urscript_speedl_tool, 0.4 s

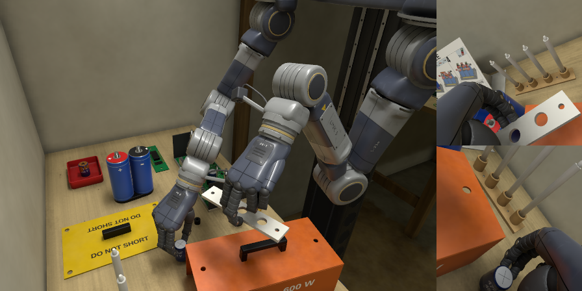R -79 554 477, -1 100 0, -59 0 -80, 22, tips 15 27 124, 23 67 125, 7 60 125, -10 40 62, -21 39 56. L 53 369 397, 0 100 0, 65 0 76, 30, tips 15 -23 124, 24 -68 126, 7 -68 125, -10 -43 56, -22 -42 51. Base. Camera 611, 1 51 86, 100 -3 0

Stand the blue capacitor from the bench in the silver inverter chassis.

speedl(in_tool([-0.001, -0.001, -0.099, 0.00, 0.00, 0.00]), a=5) # right
rq_move(247) # right
set_thumb([0.002, 0.005, -0.001]) # right
set_index([0.001, -0.006, -0.001]) # right
set_middle([0.000, -0.003, -0.001]) # right
set_ring([0.000, 0.001, -0.007]) # right
set_little([0.000, 0.003, -0.006]) # right
speedl(in_tool([0.000, 0.000, 0.000, 0.00, 0.00, 0.00]), a=5) # left
rq_move(214) # left
set_thumb([0.000, 0.000, 0.000]) # left
set_index([0.000, 0.000, 0.000]) # left
set_middle([0.000, 0.000, 0.000]) # left
set_ring([0.000, 0.000, 0.000]) # left
set_little([0.000, 0.000, 0.000]) # left
set_base([0.000, 0.000, 0.000])
